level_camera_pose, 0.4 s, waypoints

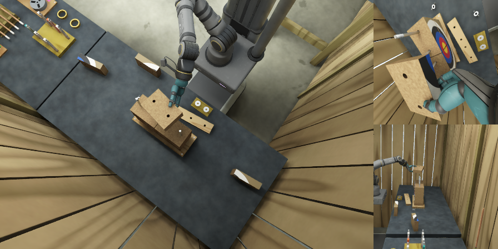R -54 913 247, -33 -5 -94, 8 99 -8, 28, tips 14 18 105, 17 59 106, 3 59 105. Base. Camera 1296, 0 98 19, 100 0 0
R486728312467495406508599492028t500500500i500500500m500500500 B500500500

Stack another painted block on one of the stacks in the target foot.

R495734301488500401500600500013t499519495i500487497m500493498
